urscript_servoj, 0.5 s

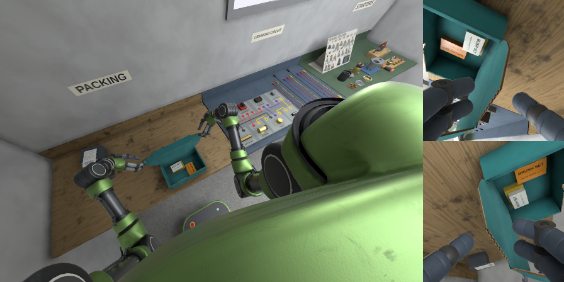R joints 15 3 111 29 -79 -160, 530 -198 220, 2 63 -78, -96 24 17, 36, tips 0 -27 145, 12 26 147, -12 26 147. L joints 10 -1 116 23 -76 -152, 513 169 220, 7 -62 -78, 93 33 -17, 36, tips 0 27 145, 12 -26 146, -12 -26 146. Torso joints 781. Base. Camera 91 -32 919, 44 -24 -87, -48 -88 0
servoj([0.2594, 0.0603, 1.9328, 0.5060, -1.3764, -2.7969]) # right
rq_move(182) # right
set_thumb([0.000, -0.027, 0.145]) # right
set_index([0.012, 0.026, 0.147]) # right
set_middle([-0.012, 0.026, 0.147]) # right
servoj([0.1814, -0.0223, 2.0295, 0.4017, -1.3296, -2.6490]) # left
rq_move(183) # left
set_thumb([0.000, 0.027, 0.145]) # left
set_index([0.012, -0.026, 0.146]) # left
set_middle([-0.012, -0.026, 0.146]) # left
set_torso([0.781])
set_base([0.000, 0.000, 0.0000])

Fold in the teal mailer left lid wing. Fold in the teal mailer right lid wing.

servoj([0.2030, 0.0421, 1.8825, 0.4738, -1.2976, -2.7842]) # right
rq_move(212) # right
set_thumb([0.000, -0.014, 0.141]) # right
set_index([0.012, 0.015, 0.144]) # right
set_middle([-0.012, 0.016, 0.144]) # right
servoj([0.1210, -0.0393, 1.9692, 0.3709, -1.2366, -2.6235]) # left
rq_move(208) # left
set_thumb([0.000, 0.015, 0.142]) # left
set_index([0.012, -0.017, 0.144]) # left
set_middle([-0.012, -0.017, 0.145]) # left
set_base([0.000, 0.000, 0.0001])
